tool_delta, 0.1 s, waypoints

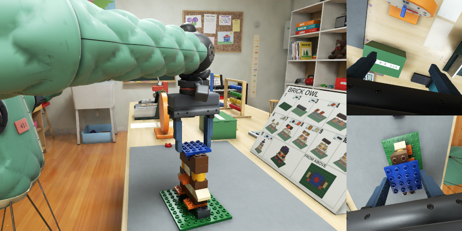R 45 189 527, 0 100 0, -94 0 -33, 63. L 70 63 1204, 0 100 0, -26 0 97, 110. Camera 358, 0 22 98, 100 1 0

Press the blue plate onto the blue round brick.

R500500511499500499490 L499500501
